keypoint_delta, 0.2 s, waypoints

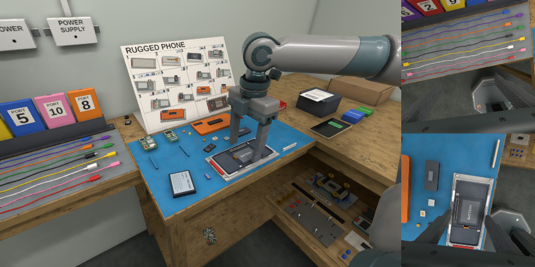R 125 347 436, 0 100 -1, 53 -1 -85, 83. L -455 158 236, 0 100 0, 88 0 47, 128. Base. Head -28 34. Camera 384, 0 56 83, 100 0 0

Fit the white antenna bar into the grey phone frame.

R538487510520499467479501536 L500500500501500500501500500 B500500500
